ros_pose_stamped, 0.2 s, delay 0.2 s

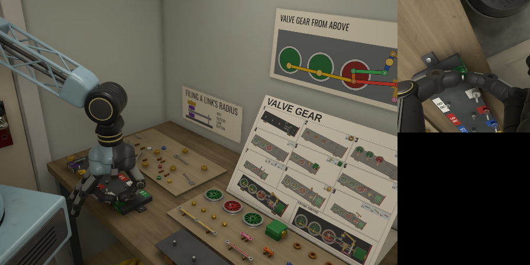R 485 -25 32, 0 0 -100, -47 88 0, 5, tips 0 -16 158, 30 105 171, 0 12 160, -30 114 166. Base. Camera -212 -430 612, 87 23 -44, 26 -97 1
pose: {position: {x: 0.4851, y: -0.0251, z: 0.0317}, orientation: {x: 0.240, y: -0.971, z: -0.001, w: 0.001}}
gripper: {position: 0.0054}
thumb: {thumb_x: 0.0000, thumb_y: -0.0163, thumb_z: 0.1582}
index: {index_x: 0.0303, index_y: 0.1048, index_z: 0.1710}
middle: {middle_x: 0.0000, middle_y: 0.0124, middle_z: 0.1604}
ring: {ring_x: -0.0303, ring_y: 0.1142, ring_z: 0.1659}
base: {forward: 0.0000, left: 0.0000, turn_left: 0.000}

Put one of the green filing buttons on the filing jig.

pose: {position: {x: 0.4848, y: -0.0256, z: 0.0248}, orientation: {x: 0.240, y: -0.971, z: -0.001, w: 0.001}}
gripper: {position: 0.0000}
thumb: {thumb_x: 0.0000, thumb_y: -0.0145, thumb_z: 0.1567}
index: {index_x: 0.0303, index_y: 0.1049, index_z: 0.1709}
middle: {middle_x: 0.0000, middle_y: 0.0085, middle_z: 0.1586}
ring: {ring_x: -0.0303, ring_y: 0.1145, ring_z: 0.1657}
